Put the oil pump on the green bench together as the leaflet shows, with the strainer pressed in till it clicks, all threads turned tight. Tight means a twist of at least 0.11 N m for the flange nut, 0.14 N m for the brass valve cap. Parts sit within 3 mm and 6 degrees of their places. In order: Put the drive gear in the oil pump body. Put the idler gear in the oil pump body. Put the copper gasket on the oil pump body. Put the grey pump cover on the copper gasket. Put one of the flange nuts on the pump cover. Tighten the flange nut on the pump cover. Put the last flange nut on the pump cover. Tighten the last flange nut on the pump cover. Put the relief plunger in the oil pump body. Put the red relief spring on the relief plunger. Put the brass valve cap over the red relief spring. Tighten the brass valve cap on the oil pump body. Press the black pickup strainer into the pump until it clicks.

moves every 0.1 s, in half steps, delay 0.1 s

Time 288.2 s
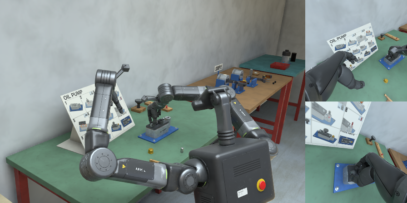C519 R508657617501600500452501588011t516527625i515565626m507543573r490540565l479539559e597616613 L466612551538587533566500425070t515496625i524411626m506411626r490460566l478461560e465626460

R501502498500410500500e538546539
R501502498500412500500t499502500
R501502498499418502500
R503500500499448502500
R503498500499478502500
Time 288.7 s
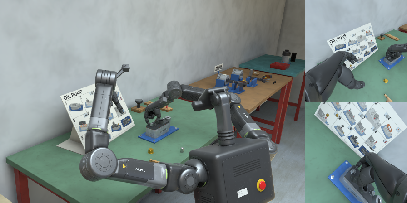C519 R507657617501600501404501528011t515528625i515565625m507543574r490540566l479539560e606627623 L466612551538587533566500425070t515496625i524411626m506411626r490460566l478461560e465626460

hold
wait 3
Rt500499500i500502500
hold
hold
hold
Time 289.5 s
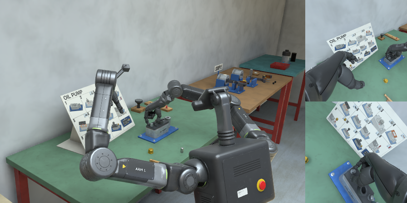C519 R507657617501600500402501519012t515527625i515566625m507543574r490540566l479539560e606629624 L467612551538587533566500425070t515496625i524411626m506411626r490460566l478461560e465626460

R503494500
R503490500
R502484497e496488495
R502482497
R503484500
hold
